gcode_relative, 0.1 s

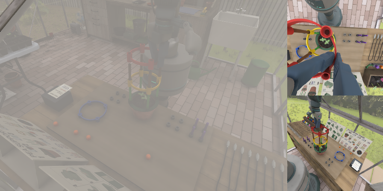R 400 226 1190, -1 0 -100, 2 100 0, 4. Base. Camera 885 570 1533, -57 -49 -66, -68 73 4

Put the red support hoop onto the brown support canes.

G91 G1 X-1.6 Y-1.2 Z-5.5 A0.0 B0.0 C0.0 S0.0
